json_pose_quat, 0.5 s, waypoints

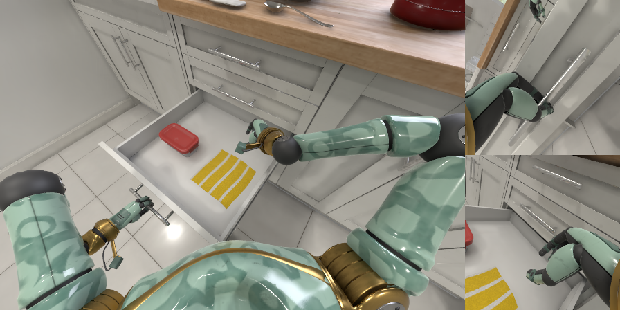R 436 -106 661, 32 31 -90, 93 -30 23, 18, tips 13 18 104, 12 61 105, 5 36 62. L 325 239 501, 46 -26 -85, -60 61 -52, 0, tips 13 -35 104, 14 -42 104, 3 -38 103. Camera 125 -10 1041, 55 -9 -83, -15 -99 0
{"right": {"position": [0.436, -0.106, 0.661], "rotation": [0.025, -0.774, -0.590, -0.227], "gripper": 0.018, "thumb": [0.013, 0.018, 0.104], "index": [0.012, 0.061, 0.105], "middle": [0.005, 0.036, 0.062]}, "left": {"position": [0.325, 0.239, 0.501], "rotation": [0.165, -0.381, 0.882, -0.221], "gripper": 0.000, "thumb": [0.013, -0.035, 0.104], "index": [0.014, -0.042, 0.104], "middle": [0.003, -0.038, 0.103]}}

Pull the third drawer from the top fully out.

{"right": {"position": [0.420, -0.096, 0.648], "rotation": [0.030, -0.791, -0.573, -0.212]}, "left": {"position": [0.326, 0.240, 0.502], "rotation": [0.165, -0.381, 0.883, -0.220], "thumb": [0.013, -0.033, 0.103], "index": [0.015, -0.044, 0.104], "middle": [0.003, -0.039, 0.103]}}
